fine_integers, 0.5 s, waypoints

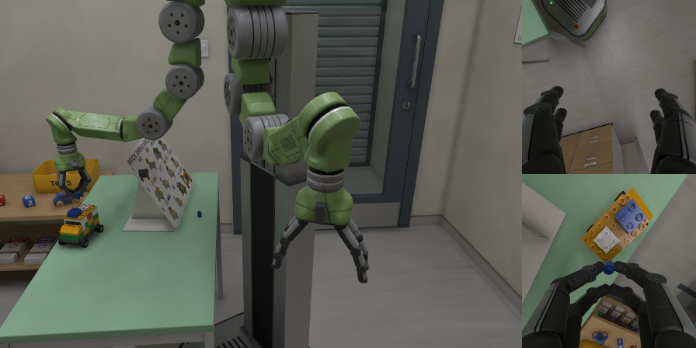R 412 -449 860, 0 1 -100, 100 6 0, 11, tips 19 -13 146, 18 13 147, -18 7 143, -18 -6 144. L 179 554 1066, 0 0 -100, -65 76 0, 126, tips 18 74 147, 18 -74 147, -18 -74 147, -18 74 147. Base. Camera 611 1027 1507, -50 -77 -40, -84 55 0
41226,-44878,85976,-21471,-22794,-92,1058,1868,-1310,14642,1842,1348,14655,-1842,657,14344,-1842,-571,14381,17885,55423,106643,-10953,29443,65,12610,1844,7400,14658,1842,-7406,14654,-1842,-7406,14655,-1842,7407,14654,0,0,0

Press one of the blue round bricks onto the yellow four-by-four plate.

41139,-45370,84184,-22028,-22274,-74,0,1868,-477,14247,1842,-26,14131,-1842,106,14057,-1842,-36,14075,17888,55431,106637,-10954,29444,73,12610,1844,7402,14656,1842,-7410,14652,-1842,-7410,14652,-1842,7410,14652,-2,2,-2
